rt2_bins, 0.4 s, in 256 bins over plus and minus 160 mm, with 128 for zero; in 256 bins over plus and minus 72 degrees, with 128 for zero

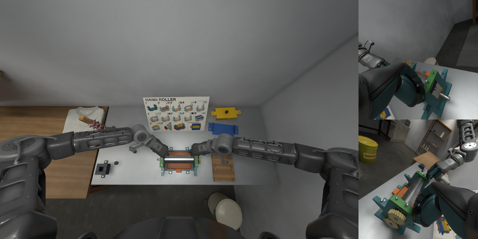R 291 -105 971, -1 0 -100, -6 100 0, 17, tips 14 30 124, 24 60 125, 6 63 125, -10 43 55. L 293 104 970, 0 -1 -100, 54 84 -1, 15, tips 18 -30 124, 26 -61 126, 6 -59 125, -10 -43 56. Base. Head 0 69. Camera 216 0 1723, 36 0 -93, 0 -100 0

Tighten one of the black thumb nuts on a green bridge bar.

0 129 128 128 128 128 71 250 128 128 128 128 128 128 128 128 128 128 128 128 128 129 128 129 128 70 254 127 134 130 128 125 129 128 125 129 128 128 128 128 128 128 128 128
